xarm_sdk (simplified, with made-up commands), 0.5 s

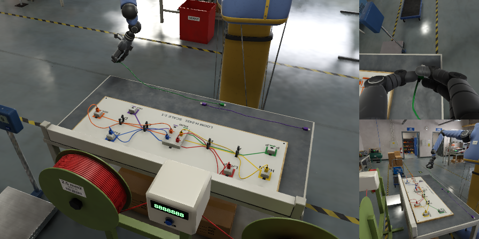R 281 -831 181, 7 -52 -85, -95 22 -21, 1, tips 0 -14 159, 15 1 156, -15 17 162. Base. Camera 1975 -198 1184, -76 -10 -64, -13 99 0
arm.set_servo_cartesian([281.1, -831.2, 181.4, -165.9, -28.8, -109.7])
arm.set_gripper_position(3)
arm.move_thumb(0.0, -14.0, 159.0)
arm.move_index(15.2, 1.4, 156.1)
arm.move_middle(-15.2, 16.7, 161.6)
base.move(0.0, 0.0, 0.0)

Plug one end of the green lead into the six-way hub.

arm.set_servo_cartesian([366.2, -706.4, 259.3, -150.0, -10.8, -124.4])
arm.set_gripper_position(0)
arm.move_thumb(0.0, 2.2, 149.0)
arm.move_index(15.2, -3.8, 153.3)
arm.move_middle(-15.2, -4.1, 150.2)
